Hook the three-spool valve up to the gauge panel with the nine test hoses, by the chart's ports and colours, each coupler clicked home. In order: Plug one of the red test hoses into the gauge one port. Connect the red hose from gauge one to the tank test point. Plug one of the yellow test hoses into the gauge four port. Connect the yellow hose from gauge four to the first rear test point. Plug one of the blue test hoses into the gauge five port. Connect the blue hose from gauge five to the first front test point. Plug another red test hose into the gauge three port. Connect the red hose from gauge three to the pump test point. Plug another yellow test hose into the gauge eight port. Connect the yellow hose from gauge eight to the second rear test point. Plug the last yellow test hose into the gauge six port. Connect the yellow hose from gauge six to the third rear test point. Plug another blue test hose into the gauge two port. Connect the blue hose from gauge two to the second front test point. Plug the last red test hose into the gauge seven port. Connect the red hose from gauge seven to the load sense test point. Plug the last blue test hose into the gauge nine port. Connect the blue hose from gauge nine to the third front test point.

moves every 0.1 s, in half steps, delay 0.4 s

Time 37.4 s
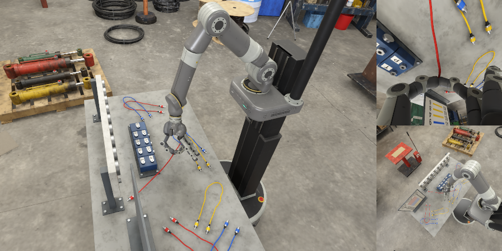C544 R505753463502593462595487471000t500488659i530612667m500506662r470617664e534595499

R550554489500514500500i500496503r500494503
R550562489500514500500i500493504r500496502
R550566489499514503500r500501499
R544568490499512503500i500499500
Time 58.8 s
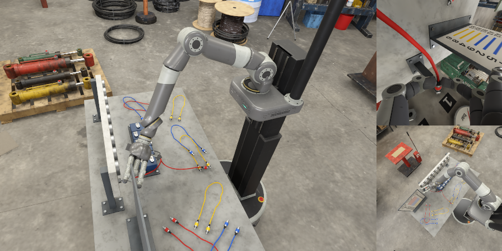C544 R456749416472561426523429433007t500482658i530621661m500512661r470624657e515623503

R496498500t500508496i500492506m500487493r500492506
R490498498i500494504r500492506
R486496497t500509496i500495503m500486492r500492505
R482496495t500511494i500496503m500483489r500492505
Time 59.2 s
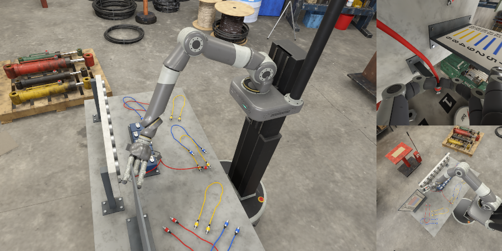C544 R456749416472561426523429433003t500483657i530618663m500510659r470619661e515623503

R481496495t500513493i500495503m500480487r500492505
R478496494t500515492i500495503m500478485r500492505
R476496495t500516491i500499501m500475483r500492505
R474496496t500518490i500498501m500473481r500494503
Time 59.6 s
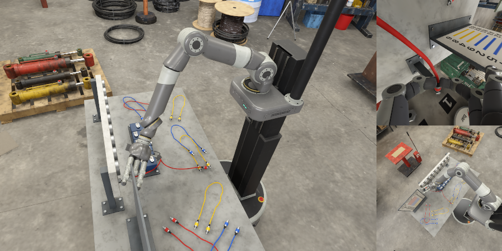C544 R456749416472561426523429433003t500483657i530609669m500510659r470611668e514623503

hold
R481492497i500499501
Ri500497502r500498500
R481494495
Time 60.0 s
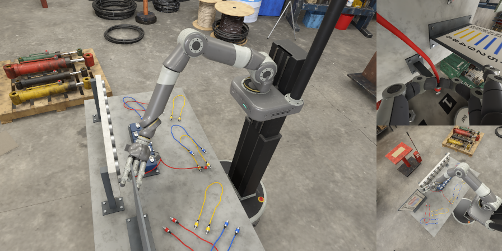C544 R455749415473561426524430433001t500485656i530606671m500509659r470601674e514624503

Ri500499500r500498501
hold
R481494497
R487494499i500495503
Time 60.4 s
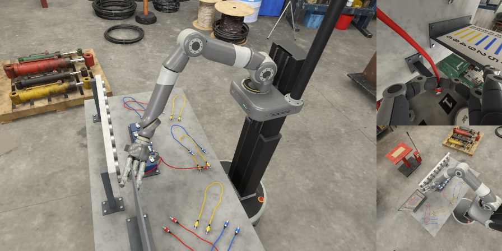C544 R454749415473561426525430433001t500485656i530607671m500509659r470597675e514625503

R492494501i500493504r500499500
R499494503
R502494506
R502494506t500519489m500472480
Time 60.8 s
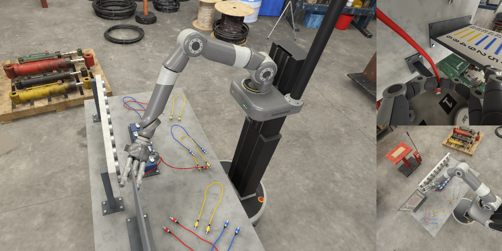C544 R454749415473561426525430433001t500485656i530607670m500509659r470595676e514625503

hold
hold
hold
hold
